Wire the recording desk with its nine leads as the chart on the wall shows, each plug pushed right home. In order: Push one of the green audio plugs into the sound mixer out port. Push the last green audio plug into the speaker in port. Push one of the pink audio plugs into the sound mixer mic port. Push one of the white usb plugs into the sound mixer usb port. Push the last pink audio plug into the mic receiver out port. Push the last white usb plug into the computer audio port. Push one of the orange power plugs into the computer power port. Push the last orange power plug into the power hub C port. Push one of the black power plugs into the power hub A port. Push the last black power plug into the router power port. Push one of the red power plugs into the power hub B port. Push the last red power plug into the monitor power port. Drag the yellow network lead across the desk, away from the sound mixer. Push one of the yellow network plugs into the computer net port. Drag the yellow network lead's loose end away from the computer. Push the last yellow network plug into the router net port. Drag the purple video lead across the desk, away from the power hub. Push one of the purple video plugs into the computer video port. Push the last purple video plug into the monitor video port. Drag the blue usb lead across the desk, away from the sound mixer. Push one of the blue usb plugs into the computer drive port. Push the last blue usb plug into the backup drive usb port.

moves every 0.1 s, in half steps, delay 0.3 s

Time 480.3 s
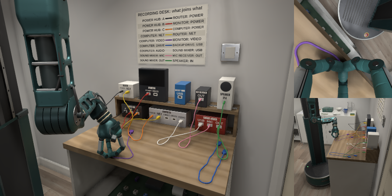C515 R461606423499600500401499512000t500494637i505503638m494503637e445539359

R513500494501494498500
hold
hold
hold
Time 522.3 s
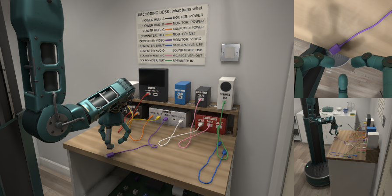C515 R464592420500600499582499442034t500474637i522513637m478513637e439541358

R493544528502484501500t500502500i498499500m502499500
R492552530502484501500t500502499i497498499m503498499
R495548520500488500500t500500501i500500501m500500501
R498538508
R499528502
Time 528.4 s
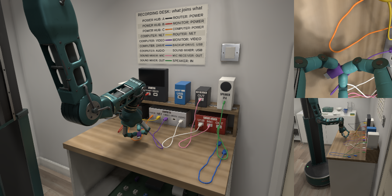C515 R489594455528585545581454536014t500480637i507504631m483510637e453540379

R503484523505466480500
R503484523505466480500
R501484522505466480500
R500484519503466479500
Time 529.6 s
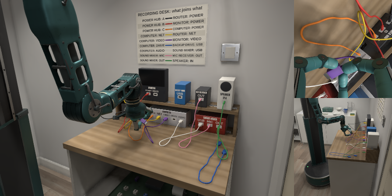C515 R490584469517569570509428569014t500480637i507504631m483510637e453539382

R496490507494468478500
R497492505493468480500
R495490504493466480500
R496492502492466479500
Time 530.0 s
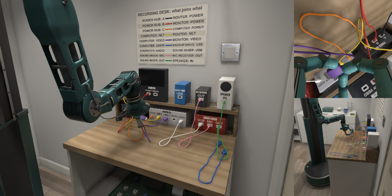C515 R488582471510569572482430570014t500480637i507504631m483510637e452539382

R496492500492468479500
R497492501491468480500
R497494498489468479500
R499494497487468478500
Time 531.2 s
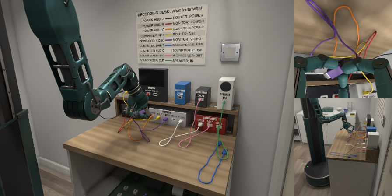C515 R487578469498583555417468546014t500480637i507504631m483510637e452539385

R502502501498498499500
R514502508493490491500
R526502518488482486500
R532504524485478482500
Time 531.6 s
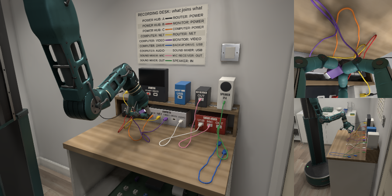C515 R487578469498584555416468545014t500480637i507504631m483510637e452539385

R534506525485476482500
R532506524486476480500
R530506525486476480500
R529508529486476480500
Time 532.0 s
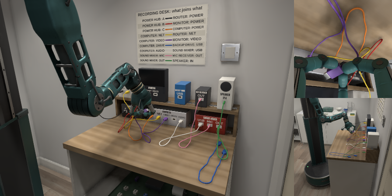C515 R492579472500587549410479538014t500480637i507504631m483510637e454537390

R530512536485478482500
R528514540485478482500
R526516543486476480500
R526516543486476480500
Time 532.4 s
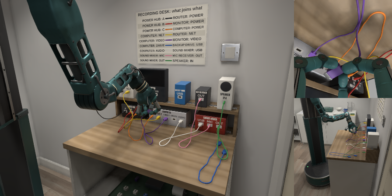C515 R499581478505592538402496521014t500480637i507504631m483510637e457533399

R526514543486478480500
R526510546491484488500
R526506546495492492500
R523502539
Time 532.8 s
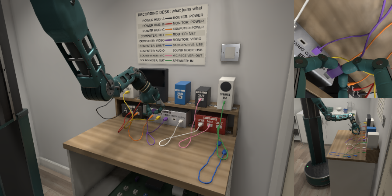C515 R505584486511595529401511504014t500480637i507504631m483510637e460528409

R517500534
R516500528
R513498524
R508498514
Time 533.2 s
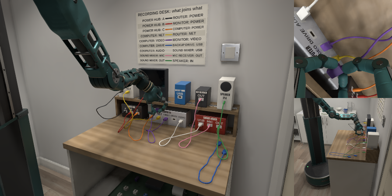C515 R510586495514595526401516498014t500480637i507504631m483510637e463520419

R503498507
hold
hold
R499494497
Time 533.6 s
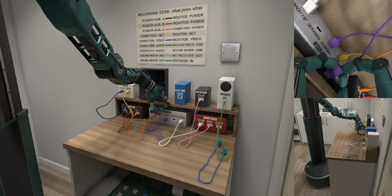C515 R512586499514595527401516498014t500480637i507504631m483510637e465515424

R499490497
R498486499
R498486499
R499486497
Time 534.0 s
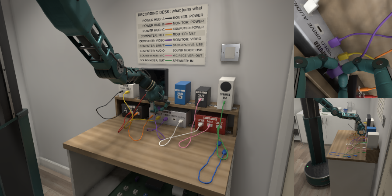C515 R512585499515595527401516498014t500480637i507504631m483510637e465515423

R500486500
R500490500
Rt500509495m513493493
hold
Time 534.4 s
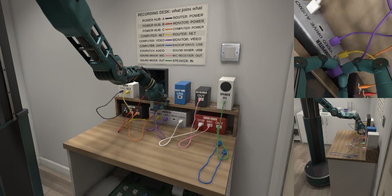C515 R512582499514595527401516498014t500481637i506504631m483510638e465517422

hold
R500498500t500510494i499499500m513493491
hold
hold
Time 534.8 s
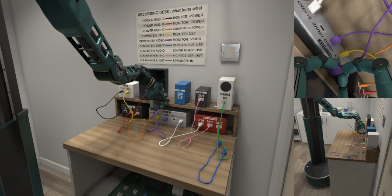C515 R512581499514595527401516498014t500480638i507504631m484509638e464517422

hold
R496504491
R492510482
R483508469
R480494463499500502500
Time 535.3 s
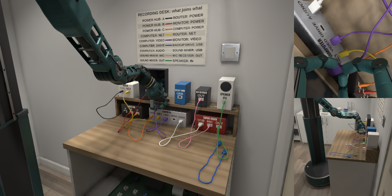C515 R512581499514595527401516498013t500480638i506503631m484509639e464517422

R482464468494500506500
R488434481487502511500
R488416493484502511500
R484418500486502512500
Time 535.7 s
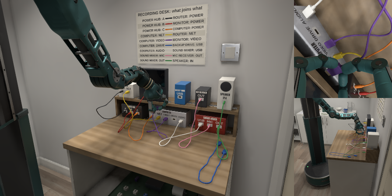C515 R509582494514595527401515498013t500480638i506503631m484509639e462523416

R475442515490502508500
R470468531
R482496538
R500510535
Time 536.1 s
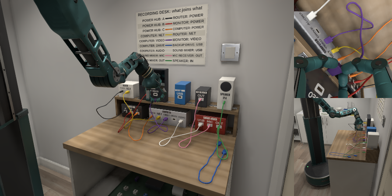C515 R505566491507598517400507498013t500480638i505503631m484509639e463519420

R508512521
hold
hold
hold
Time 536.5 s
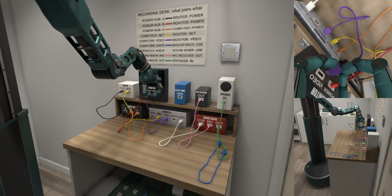C515 R503565498506599516400507499013t500480638i505503631m484509639e463514426

hold
R499500502
hold
hold
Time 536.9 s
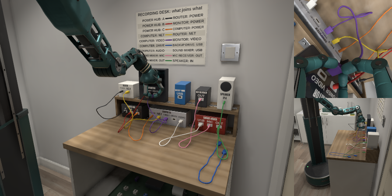C515 R503565498506598516400507499013t500480638i505503631m484509639e463514426

R502500504497500501500
R505498508494500499500
R506496510492502498500
R506498510493502496500
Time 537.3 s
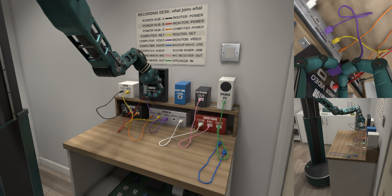C515 R503565499506598516400507499013t500480638i505503631m484509639e463514426

R504498509
R503498507
R502500504
R504500505
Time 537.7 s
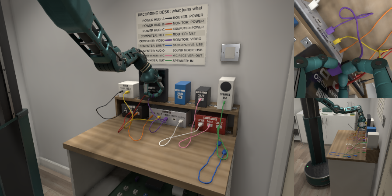C515 R504565500508599511400508499013t500480638i505503631m484509639e464508431

hold
hold
hold
R501500505507500497500
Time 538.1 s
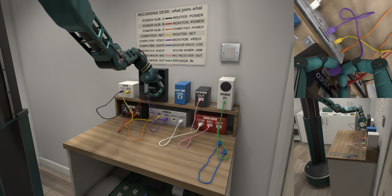C515 R505565501508599511400508499013t500480638i505503631m484509639e464506431

R501500505513500494500
R501500505518500490500
R501498505518500490500
hold
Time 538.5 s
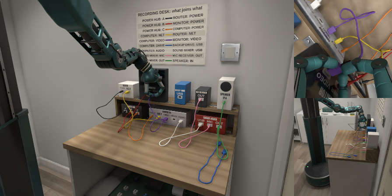C515 R505565501509599513400510499013t500480638i505503631m484509639e463509429

hold
R502496504503500499500
hold
hold
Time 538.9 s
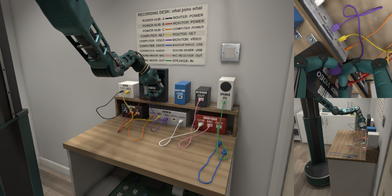C515 R505565502514597522401514501013t500480638i505503630m484509639e462514426

Rt500513492i497499499m516491488
Rt500520486i490494492m524486479
Rt500526479i483490484m531482468
Ri486492486
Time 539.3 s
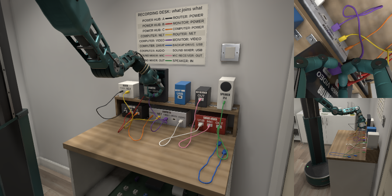C515 R505566502514596522401514501013t500481638i505503630m484509639e461514425

Rt500526478i493496495m532481467
Ri500500504
Rt500526478i502501507
Ri501501504m532481466
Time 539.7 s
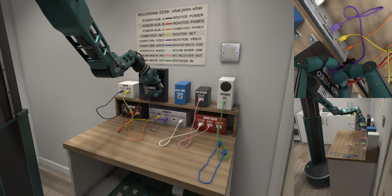C515 R505565502514596523401514501017t500481639i489494616m483510639e461514425

R505496508503500499500i499500499
R506494510504500498500
R508494514
R510492515505500496500
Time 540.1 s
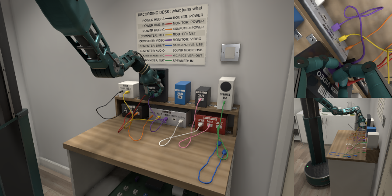C515 R505565502514596523401514501016t500482639i491495622m483510640e461514425

hold
hold
hold
R510494515
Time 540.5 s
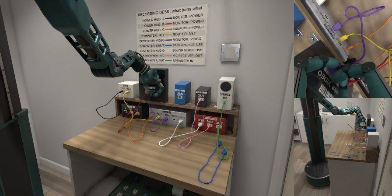C515 R505565502516596524401516501016t500482639i490494620m483510639e461514425

R510492518
R512490519
hold
R511496516
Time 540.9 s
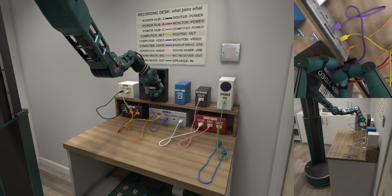C515 R505565502516596524401516501016t500482639i490494620m483510639e461514425

R509500512
R507496511
hold
hold
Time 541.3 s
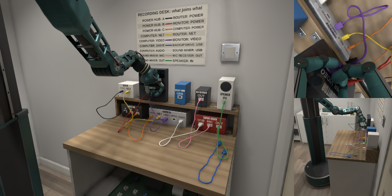C515 R506565503516596524401516500016t500482639i490494620m484509639e462513426

R505496508
R504496505
R502496501
R501496498
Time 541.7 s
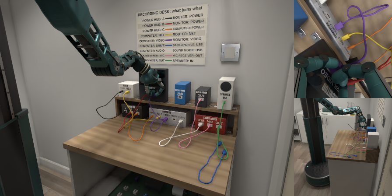C515 R506565503516596524401516500016t500482639i490494620m484509639e462513426

R499496497
hold
hold
Rt500521483m527485476
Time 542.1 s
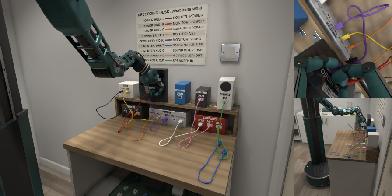C515 R506565503516596525401516501016t500482639i490494620m484509640e461514425

Rt500508495m511494494
Rt500499500m500500501
Ri501501500m499501500
Rt500498500i502501501m498501500
Rt500497499i503502501m498501499
Rt500495499i508505504m496502498
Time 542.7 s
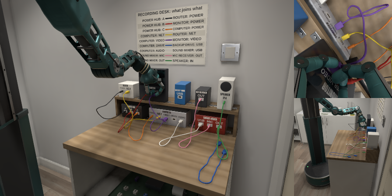C515 R506564503516595525401516501017t500480640i490494620m483510641e461514425

Rt500494498i521512510m493504497
Rt500498498i523513512m496502498
R500500500t500501498i519511510m500500498
Rt500503499i513508507m503498499
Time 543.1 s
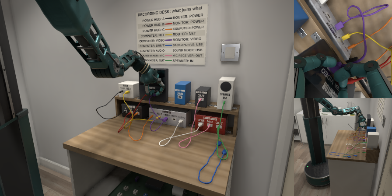C515 R506564503516595525401517501017t500475639i499499625m479512638e461515425

Ri510506505
Ri509505505
R498496496i507504504
R497490493
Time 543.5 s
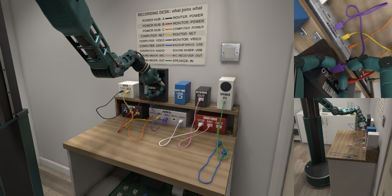C515 R506564503516595525401517501028t500476637i517510634m479512637e461514425

R492486486
R490486478i501501501
R488488465i497498499
R487492455i496498498
